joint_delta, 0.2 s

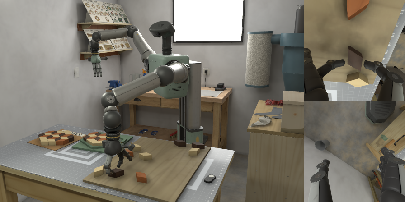R joints -10 137 2 93 -74 45 15, 445 -532 1274, 0 0 -100, 0 100 0, 126, tips 0 -75 145, 23 74 147, 0 74 147, -23 74 147. L joints 104 57 -130 58 -70 20 -41, 548 599 997, 0 1 -100, 67 74 1, 42, tips 0 31 129, 23 -102 129, 0 -29 131, -23 -102 129. Torso joints 836. Base. Camera 749 1695 1570, -32 -92 -23, -94 33 -2

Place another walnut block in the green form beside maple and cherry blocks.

L495500501499506500501489t500494500i500500500m500505500r500500500 B500500500
